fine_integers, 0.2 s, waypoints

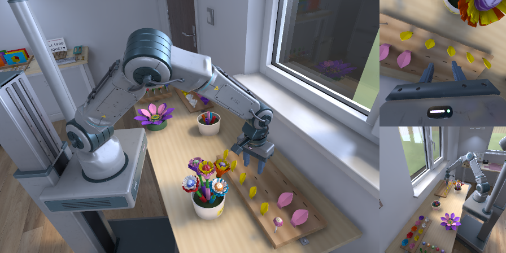R 585 -30 95, 4 4 -100, -68 73 0, 45. Base. Camera 410 -601 704, -4 81 -59, 100 -1 -9
58478,-3017,9544,-11382,28770,329,4470,0,0,0

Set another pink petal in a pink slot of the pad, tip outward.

66353,-11043,8343,-5976,30358,120,4469,-31,2,3
